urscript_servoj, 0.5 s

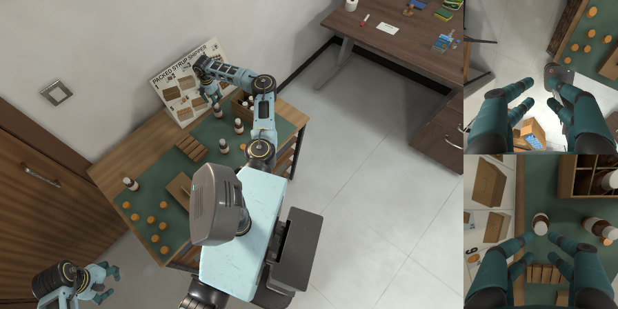R joints 86 80 -90 71 -89 86 9, 443 -577 164, 0 0 -100, -95 31 0, 20, tips 19 -18 131, 19 18 131, -19 19 131, -19 -18 131. L joints -13 126 28 118 -54 83 -51, 386 274 329, 0 0 -100, 0 -100 0, 20, tips 19 18 131, 19 -18 131, -19 -18 131, -19 18 131. Torso joints 780. Base. Camera -62 119 1148, 27 -39 -88, -92 -36 -12
servoj([1.5063, 1.3949, -1.5673, 1.2391, -1.5614, 1.5077, 0.1572]) # right
rq_move(209) # right
set_thumb([0.019, -0.018, 0.131]) # right
set_index([0.019, 0.018, 0.131]) # right
set_middle([-0.019, 0.019, 0.131]) # right
set_ring([-0.019, -0.018, 0.131]) # right
servoj([-0.2282, 2.2036, 0.4894, 2.0633, -0.9366, 1.4464, -0.8868]) # left
rq_move(210) # left
set_thumb([0.019, 0.018, 0.131]) # left
set_index([0.019, -0.018, 0.131]) # left
set_middle([-0.019, -0.018, 0.131]) # left
set_ring([-0.019, 0.018, 0.131]) # left
set_torso([0.780])
set_base([0.000, 0.000, 0.0000])

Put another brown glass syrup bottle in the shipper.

servoj([1.4132, 1.3770, -1.5976, 1.1718, -1.5277, 1.3891, 0.1046]) # right
rq_move(230) # right
set_thumb([0.019, -0.014, 0.131]) # right
set_index([0.019, 0.013, 0.131]) # right
set_middle([-0.019, 0.013, 0.131]) # right
set_ring([-0.019, -0.013, 0.131]) # right
set_index([0.019, -0.019, 0.131]) # left
set_middle([-0.019, -0.019, 0.131]) # left
set_ring([-0.019, 0.019, 0.131]) # left
set_base([0.000, 0.000, -0.0001])
